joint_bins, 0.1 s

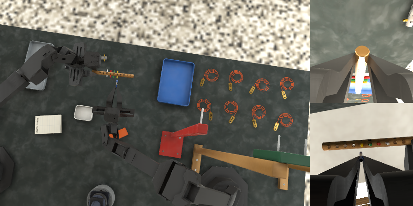R joints 70 38 91 -100 69 137, 423 -25 116, 99 4 -10, -2 99 12, 3. L joints 38 37 59 20 69 -56, 480 62 118, 3 -42 -91, 100 2 2, 13. Camera 247 -185 965, 16 1 -99, 9 -100 0

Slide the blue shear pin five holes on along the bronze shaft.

128 129 126 129 128 127 4 128 128 128 128 128 128 34
